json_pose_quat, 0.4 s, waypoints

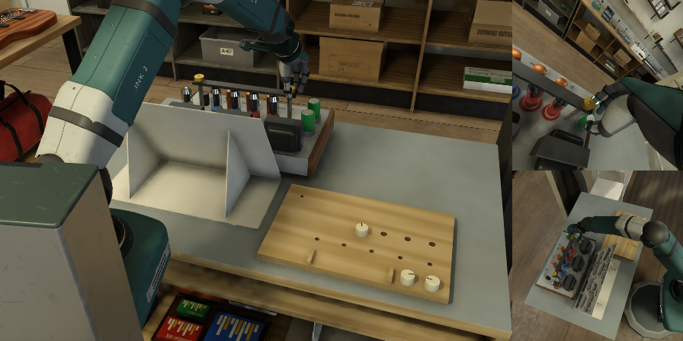R 692 -261 194, 0 0 -100, 92 -40 1, 31, tips 15 26 124, 26 79 127, 5 64 124. Base. Camera -436 -345 767, 80 13 -59, 14 -99 -3
{"arm": {"position": [0.692, -0.261, 0.194], "rotation": [0.003, 0.837, 0.547, 0.001], "gripper": 0.031, "thumb": [0.015, 0.026, 0.124], "index": [0.026, 0.079, 0.127], "middle": [0.005, 0.064, 0.124]}, "base": [0.000, 0.000, 0.000]}

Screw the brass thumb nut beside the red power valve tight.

{"arm": {"position": [0.681, -0.267, 0.193], "rotation": [0.002, 0.840, 0.542, -0.001], "gripper": 0.026, "thumb": [0.015, 0.025, 0.124], "index": [0.023, 0.065, 0.125], "middle": [0.006, 0.069, 0.125]}, "base": [0.000, 0.000, -0.001]}
